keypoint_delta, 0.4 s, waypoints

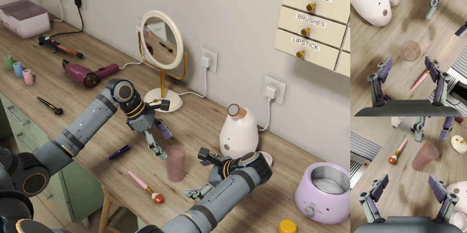R 52 796 737, -58 66 49, 43 -26 86, 98. L -35 773 852, 53 85 -5, -12 1 -99, 82. Camera 902, 0 61 79, 100 1 0

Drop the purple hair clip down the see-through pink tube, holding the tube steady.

R486533507475457553531479521 L383480515531496597466498515
